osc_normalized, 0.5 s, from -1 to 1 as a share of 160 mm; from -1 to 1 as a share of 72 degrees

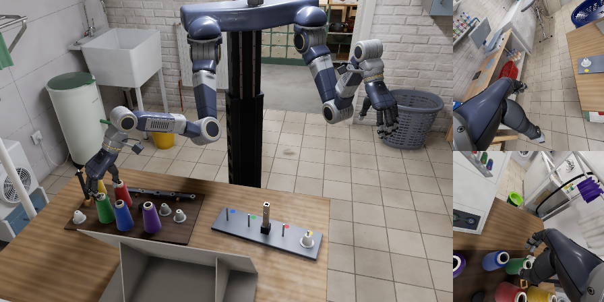R 414 -626 1034, -11 -4 -99, 53 -85 -2, 44, tips 15 17 125, 24 76 126, 6 76 125, -10 40 66, -22 39 60. L 514 233 1164, 0 0 -100, -100 0 0, 96, tips 15 12 123, 21 -106 124, 4 -106 125, -13 -107 122, -28 -104 102. Base. Camera 1337 -452 1756, -80 19 -57, 26 96 -4

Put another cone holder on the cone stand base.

[-0.289, -0.626, -0.173, -0.013, 0.008, -0.157, 0.08, 0.000, 0.000, 0.000, 0.000, 0.000, 0.000, 0.000, 0.000, 0.000, 0.000, 0.000, 0.000, 0.000, 0.000, 0.000, 0.000, -0.002, 0.000, 0.000, 0.000, 0.000, -1.00, 0.000, 0.000, 0.000, 0.000, 0.000, 0.000, 0.000, 0.000, 0.000, 0.000, 0.000, 0.000, 0.000, 0.000, 0.000, 0.000, 0.000, 0.000]
